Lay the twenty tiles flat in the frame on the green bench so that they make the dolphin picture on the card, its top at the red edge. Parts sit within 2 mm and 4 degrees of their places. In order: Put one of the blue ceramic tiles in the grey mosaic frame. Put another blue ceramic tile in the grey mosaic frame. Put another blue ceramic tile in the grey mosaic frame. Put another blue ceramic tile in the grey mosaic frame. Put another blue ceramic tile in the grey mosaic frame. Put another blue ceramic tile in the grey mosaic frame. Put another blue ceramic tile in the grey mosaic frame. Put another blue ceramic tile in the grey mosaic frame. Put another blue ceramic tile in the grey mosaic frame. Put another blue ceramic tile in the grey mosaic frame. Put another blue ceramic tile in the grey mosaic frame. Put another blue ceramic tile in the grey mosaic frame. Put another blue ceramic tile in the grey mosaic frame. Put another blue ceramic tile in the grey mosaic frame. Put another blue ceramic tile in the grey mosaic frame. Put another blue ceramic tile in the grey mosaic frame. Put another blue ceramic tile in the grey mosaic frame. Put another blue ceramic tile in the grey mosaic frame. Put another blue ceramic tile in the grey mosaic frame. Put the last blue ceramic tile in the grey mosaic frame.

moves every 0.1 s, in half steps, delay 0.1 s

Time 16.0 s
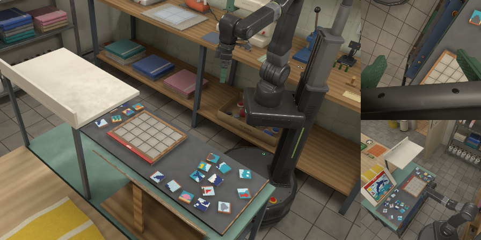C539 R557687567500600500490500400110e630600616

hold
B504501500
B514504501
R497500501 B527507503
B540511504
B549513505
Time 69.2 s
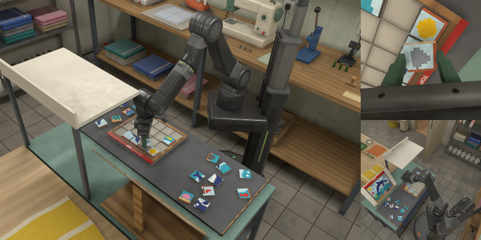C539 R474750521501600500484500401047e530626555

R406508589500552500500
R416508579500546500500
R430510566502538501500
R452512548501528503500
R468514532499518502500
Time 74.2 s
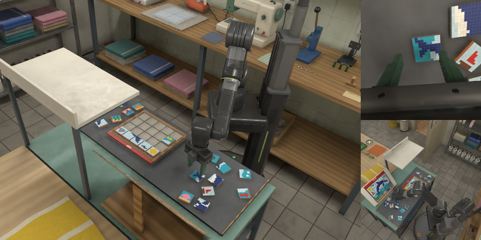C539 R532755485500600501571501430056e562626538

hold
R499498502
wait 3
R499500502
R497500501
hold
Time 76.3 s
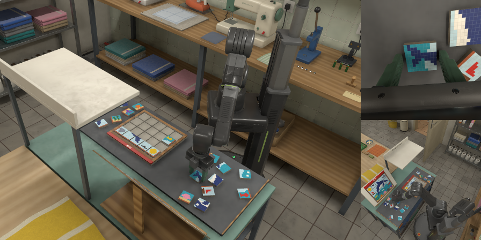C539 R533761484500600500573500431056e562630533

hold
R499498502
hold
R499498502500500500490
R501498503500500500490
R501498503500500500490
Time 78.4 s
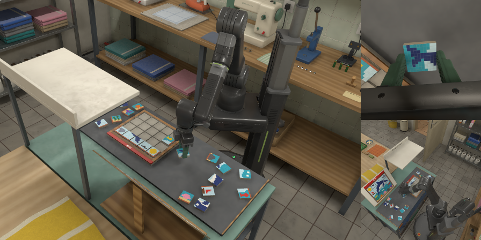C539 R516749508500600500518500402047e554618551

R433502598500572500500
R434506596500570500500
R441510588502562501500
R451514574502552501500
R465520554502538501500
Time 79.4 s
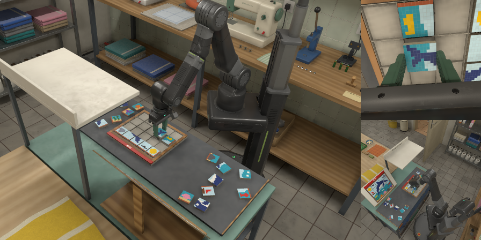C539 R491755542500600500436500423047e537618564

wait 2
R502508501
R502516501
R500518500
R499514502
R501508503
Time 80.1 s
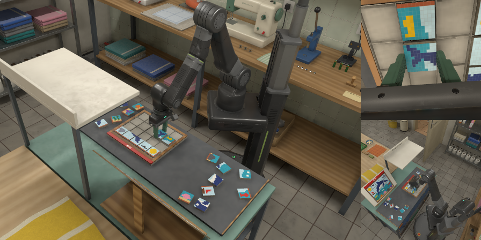C539 R492757542500600500436500423047e536620562

R501504503500500500510
R502500501500500500509
hold
hold
R501500503
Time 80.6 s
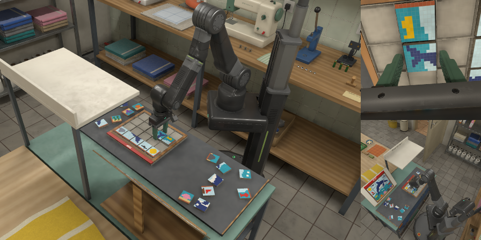C539 R492759542500600500436500423056e535621561

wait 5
R503498502
hold
hold
hold
R501482503
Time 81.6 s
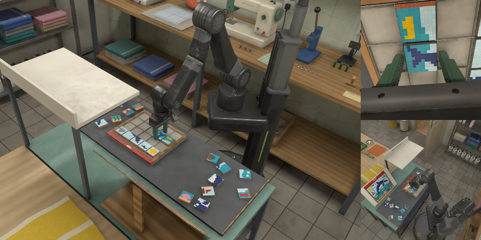C539 R492759542500600500436500423056e535621561

R504466500500498500500
R525466489500484500500
R551476471500466500500
R583482455500446500500
R606484443500430500500
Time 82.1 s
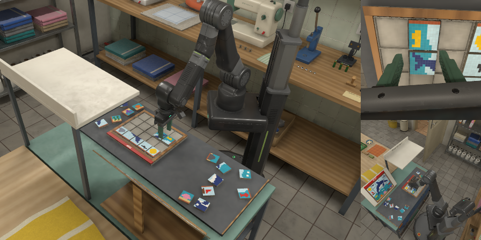C539 R499752537500600500451500413056e542617563

R614488438500424500500
R614490438500422500500
R615492436498422499500
R615494436499422497500
R615498436499424497500
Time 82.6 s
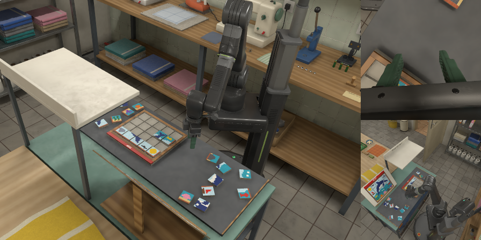C539 R530750520499600500521500402056e561613558

R614500436499424497500
R614504436498422499500
R615506436498422499500
R615508436501422498500
R612510437501424498500
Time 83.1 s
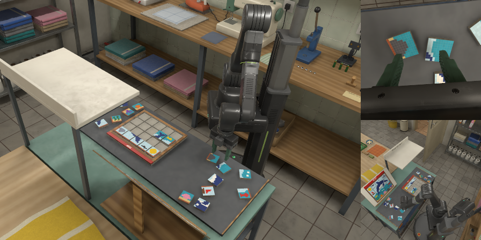C539 R561750503499600500581501441056e577614552

R599512444499432497500
R582514452498444499500
R559518465498458499500
R541520477499472497500
R518512489499486497500
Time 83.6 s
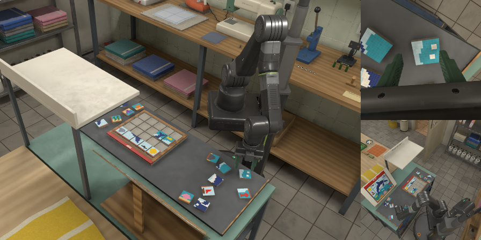C539 R584755490499600500599501490056e591620544

R504504498
hold
hold
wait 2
R496498502
hold
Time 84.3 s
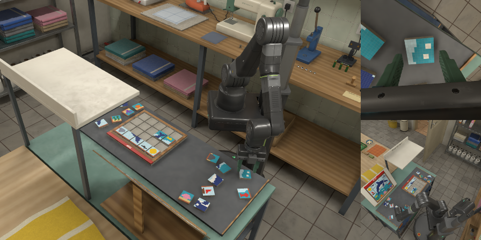C539 R585756489500600500600500493056e592621542

hold
R499500502
hold
R499502502
R499514502
R499526502
R499526502
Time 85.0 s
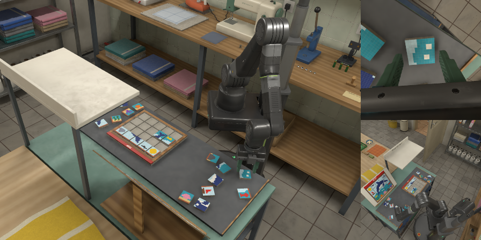C539 R585757489500600500600500493056e592622541

R498518503
R498508503
R497504501
hold
R499500502500500500460
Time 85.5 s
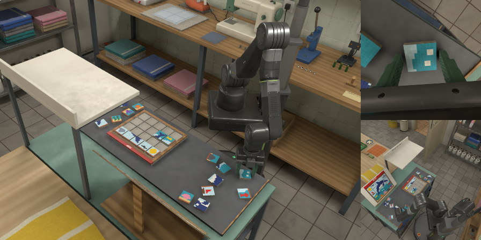C539 R585762489500600500600500493056e593624538

R499498502500500500460
R499498502500500500460
hold
R499500502500500500490
R499500502500500500490
R499498502500500500490
hold
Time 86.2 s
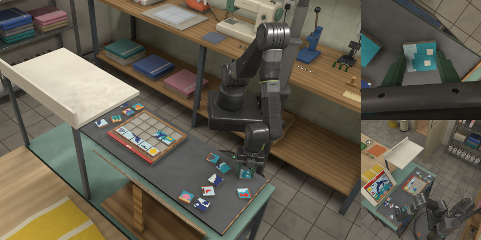C539 R585762489500600500600500493047e593624538

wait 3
R499476502
R495454504
R476452518500494500500
R450464531500486500500
R420476547500480500500
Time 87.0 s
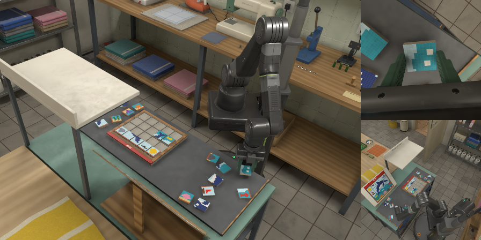C539 R583754491500600500600500495047e591620543

R399482560500474500500
R388488567500472500500
R387490569499470502500
R388492567499470502500
R388492567501472503500
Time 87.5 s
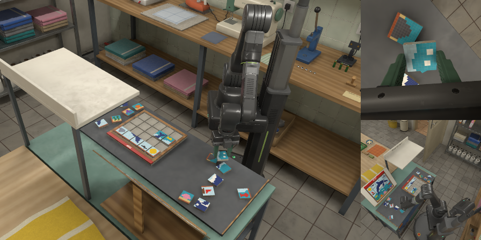C539 R557750506501600500598499519047e576614553

R388494567502472501500
R388496567502470501500
R388498567501470503500
R388502567501470503500
R388504567501470503500
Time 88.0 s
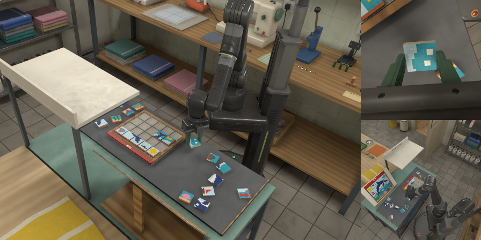C539 R527749524501600500589500545047e560612560

R388504567502472501500
R388506567502472501500
R391508567499470502500
R402510559499474502500
R418512550501478503500
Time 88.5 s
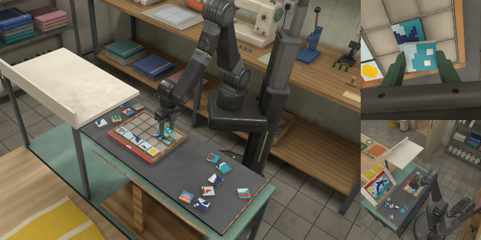C539 R496750541501600500574500568047e542615566

R440516537502484501500
R460516526502490501500
R480510511
R495502504499498502500
hold
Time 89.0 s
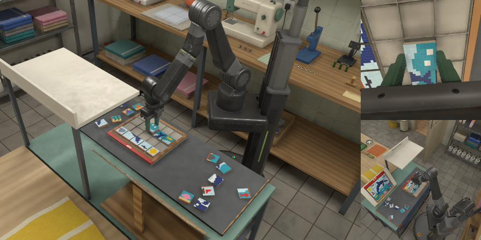C539 R482754550500600500564500577047e531620568

hold
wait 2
R503498502
R504498500
hold
hold
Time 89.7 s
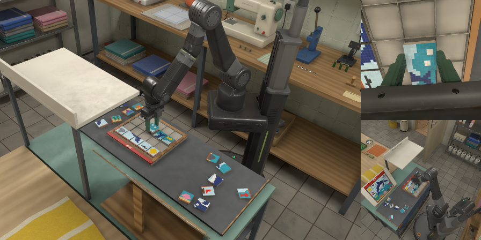C539 R482754550500600500564500577047e532619568

hold
R501508503
R501516503
R501518503
R502514504
R503508502
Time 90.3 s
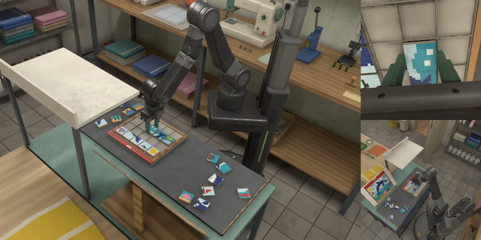C539 R482758550500600500564500577047e530621566

R502502501500500500510
R502500501500500500509
hold
hold
hold
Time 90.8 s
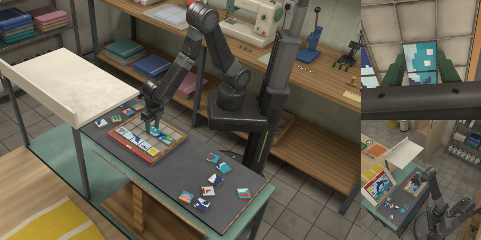C539 R482759550500600500564500577056e529622566

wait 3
R501482503
R504468500500502500500
R523466488500514500500
R544476472500528500500
R571482453500544500500
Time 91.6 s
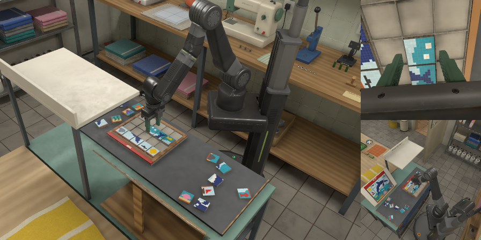C539 R484754549500600500567500574056e533619567

R591486441500556500500
R600486437500560500500
R601490436500562500500
R601492436498564499500
R599494435498564499500
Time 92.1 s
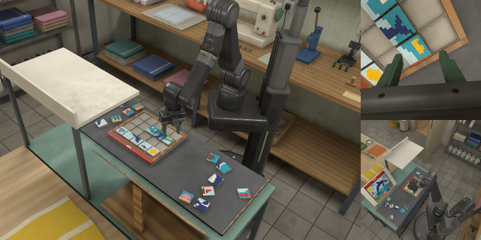C539 R507750533499600501595500532056e549614562

R598498436498562499500
R599500435498562499500
R599502435498562499500
R599506435499562497500
R599508435499564497500
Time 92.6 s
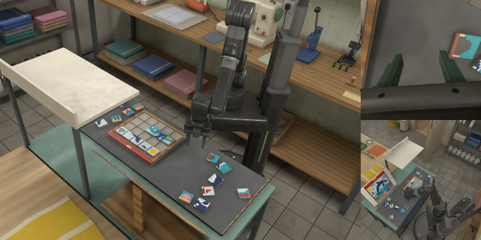C539 R534750516499600500596501473056e565613556

R598510436498562499500
R587512444498554499500
R573514452499546497500
R552518465499534497500
R533520478500522500500
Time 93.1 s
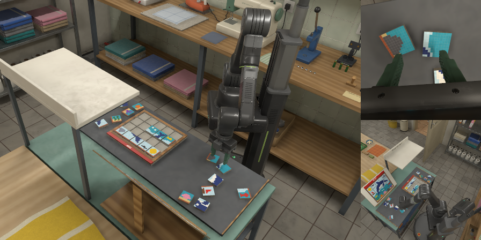C539 R559753500500600500569501428056e577617547

R516512488498512499500
hold
hold
hold
hold
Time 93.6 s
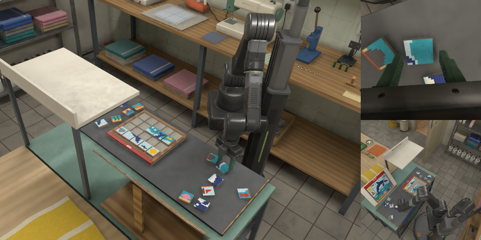C539 R563756497500600500561500421056e580619544

hold
R497500501
hold
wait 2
R501514503
R499526502
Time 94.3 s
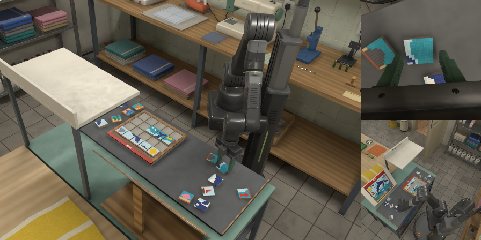C539 R563756496500600500561500421056e580619544

R499526502
R499518502
R499510502
hold
hold
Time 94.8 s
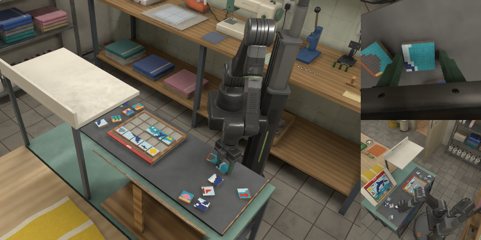C539 R563761496500600500561500421056e580622540

R501500503500500500460
R501500503500500500460
R499498502500500500460
hold
hold
R499500502500500500490
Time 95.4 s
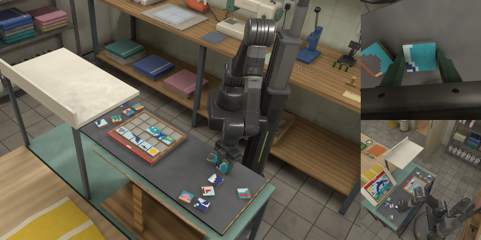C539 R563761497500600500561500421048e580622540

R499500502500500500490
R499500502500500500490
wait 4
R499476502
R495454504500498500500
R479452516500488500500
R457464531500476500500
